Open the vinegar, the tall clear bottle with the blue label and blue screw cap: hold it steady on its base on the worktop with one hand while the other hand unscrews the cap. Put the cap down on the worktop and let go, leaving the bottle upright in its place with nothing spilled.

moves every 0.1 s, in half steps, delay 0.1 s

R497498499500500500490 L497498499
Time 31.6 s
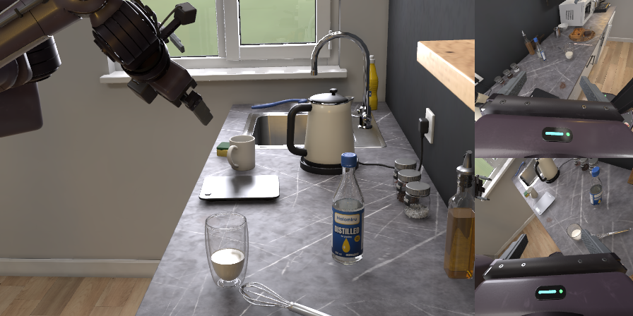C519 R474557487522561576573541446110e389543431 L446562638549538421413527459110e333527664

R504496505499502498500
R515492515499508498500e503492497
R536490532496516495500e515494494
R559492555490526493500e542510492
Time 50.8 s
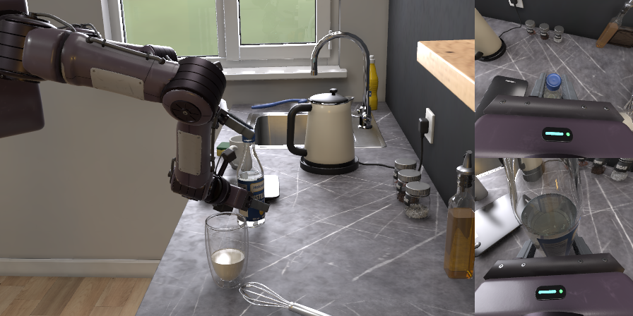C519 R504647585562552559569500428065e478553492 L503600582580559510512501401030e393551633

L497498503500454500500
L495498502499466498500
L495498502499478498500
hold
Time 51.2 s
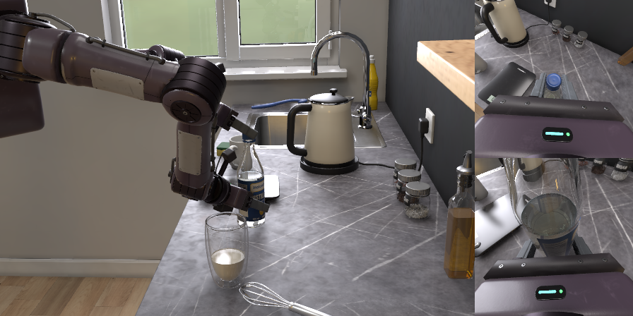C519 R504647585561552559570500428065e478553492 L503600583572559536544501410030e399558620

L496498502499496498500
hold
hold
hold
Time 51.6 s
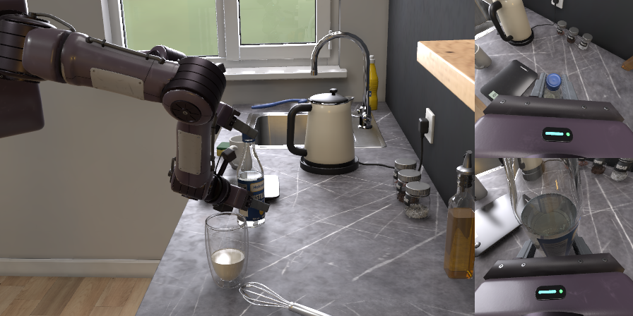C519 R504647585562552559569500428065e478553492 L503600583570559539548500412030e399560617

hold
L496498500499500498520
hold
hold
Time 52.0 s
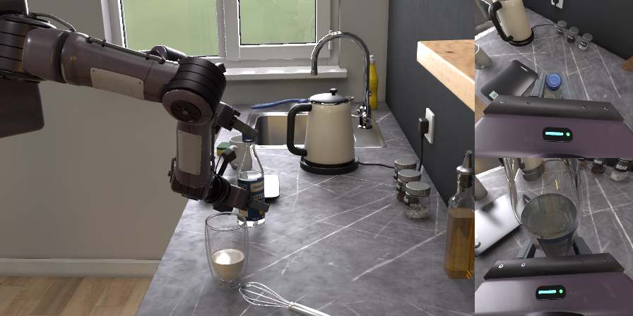C519 R504647585562552559569500428065e478553492 L503600583570559539548501412030e399560617

hold
hold
hold
L496498500500506500500
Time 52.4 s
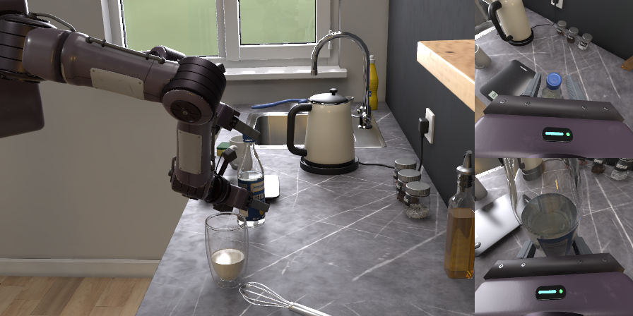C519 R504647585561553559569500428065e478553491 L503600583571559539548500412050e399560618

L497498499500516500500
L498496501500530500500
L497496499500548500500
L497498497500558500500
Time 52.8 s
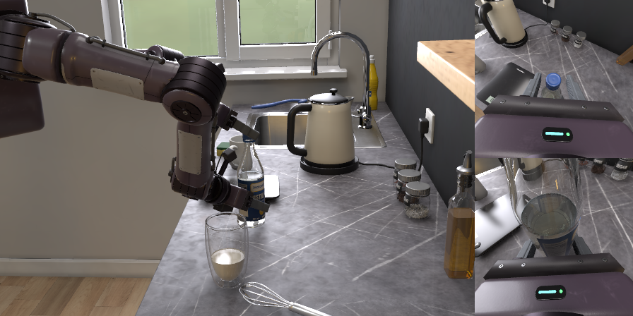C519 R504647585561552559569500428065e478553492 L503600583575559530537500407050e398557623

L496498495500562500500
L498498495500564500500
L498498495499564498500
L496498495497564499500
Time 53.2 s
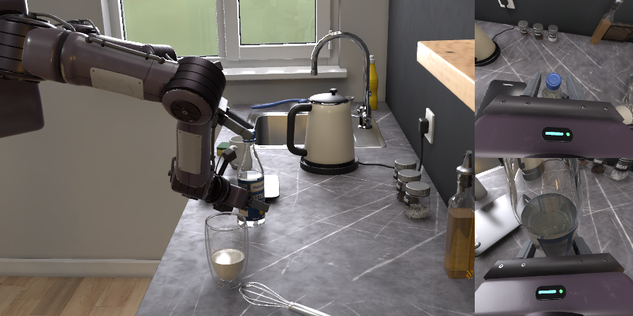C519 R504647585561553559569500428065e478553491 L503600582580559494492501400050e390547638

L494498496498564501500
L494496496500564500500
L494496496500562500500
L494498496500562500500
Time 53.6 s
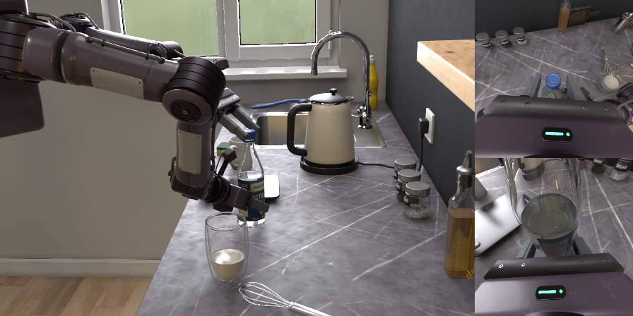C519 R504647585561553559569500428065e478553491 L503600581568559457447500415050e387543642

L494498496500562500500
L492498497498554501500
L492496497498538501500
L493496499500522500500
